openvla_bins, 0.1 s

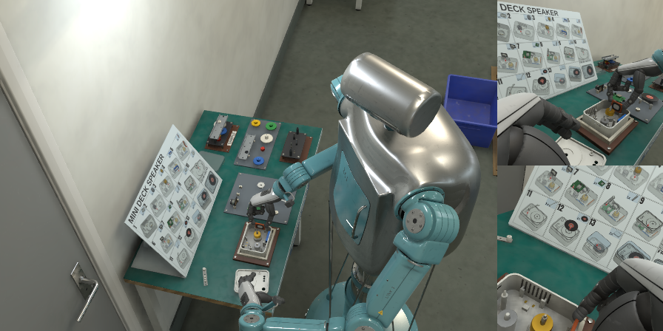R 38 191 1846, -5 87 49, -96 -18 23, 17, tips 16 24 124, 16 69 125, 7 45 63. L 51 357 1605, 56 3 83, 71 50 -50, 96, tips 15 12 123, 21 -106 124, 4 -106 125. Base. Camera 2367, -6 -66 -75

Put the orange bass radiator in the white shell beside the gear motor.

128 128 128 128 128 128 48 129 127 128 128 130 128 128 128 128 128 128 128 128 128 128 255 128 128 128 128 128 128 128 128 128 128 128 128
